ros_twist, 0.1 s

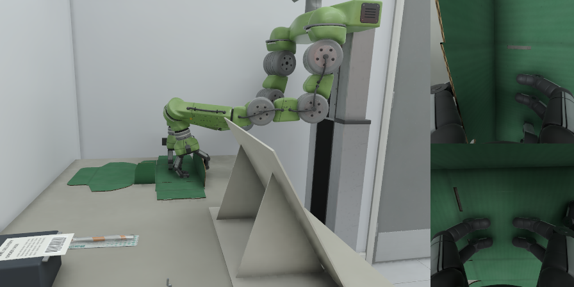R 560 -65 -3, 3 0 -100, 0 100 0, 32, tips 18 -25 127, 18 23 127, -18 24 128, -18 -24 128. L 486 55 9, -28 0 -96, 96 0 -28, 43, tips 18 29 129, 18 -31 130, -18 -31 130, -18 30 130. Base. Camera 605 1213 364, -16 -97 -20, -99 16 1

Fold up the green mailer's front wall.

right_twist: {linear: {x: 0.000, y: 0.000, z: 0.000}, angular: {x: 0.00, y: 0.00, z: 0.00}}
right_gripper: {position: 0.038}
right_thumb: {thumb_x: 0.000, thumb_y: 0.000, thumb_z: 0.000}
right_index: {index_x: 0.000, index_y: 0.000, index_z: 0.000}
right_middle: {middle_x: 0.000, middle_y: 0.000, middle_z: 0.000}
right_ring: {ring_x: 0.000, ring_y: 0.000, ring_z: 0.000}
left_twist: {linear: {x: -0.012, y: 0.009, z: -0.037}, angular: {x: 0.00, y: 0.00, z: 0.00}}
left_gripper: {position: 0.039}
left_thumb: {thumb_x: 0.000, thumb_y: 0.000, thumb_z: 0.000}
left_index: {index_x: 0.000, index_y: 0.000, index_z: 0.010}
left_middle: {middle_x: 0.000, middle_y: 0.000, middle_z: 0.000}
left_ring: {ring_x: 0.000, ring_y: 0.000, ring_z: 0.000}
cmd_vel: {linear: {x: 0.000, y: 0.000}, angular: {z: 0.00}}
